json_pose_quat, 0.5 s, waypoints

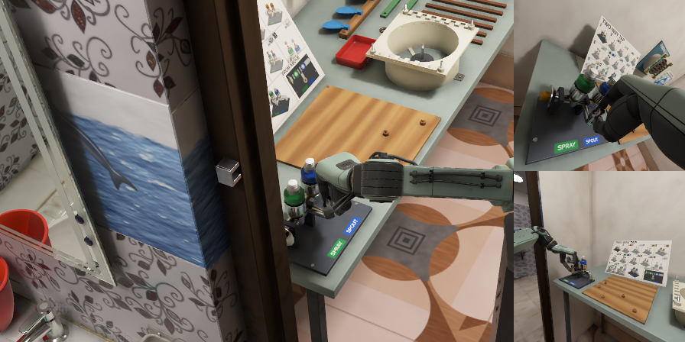R 128 441 88, 17 11 -98, 82 53 20, 6, tips 13 39 147, 22 75 149, 8 54 76, -14 51 67. Camera -1084 283 1347, 71 18 -68, 15 -98 -10
{"arm": {"position": [0.128, 0.441, 0.088], "rotation": [0.049, 0.477, 0.873, 0.090], "gripper": 0.006, "thumb": [0.013, 0.039, 0.147], "index": [0.022, 0.075, 0.149], "middle": [0.008, 0.054, 0.076], "ring": [-0.014, 0.051, 0.067]}}

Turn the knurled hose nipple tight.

{"arm": {"position": [0.126, 0.444, 0.089], "rotation": [0.067, 0.627, 0.771, 0.083], "gripper": 0.000, "thumb": [0.031, 0.082, 0.125], "index": [0.030, 0.032, 0.126]}}
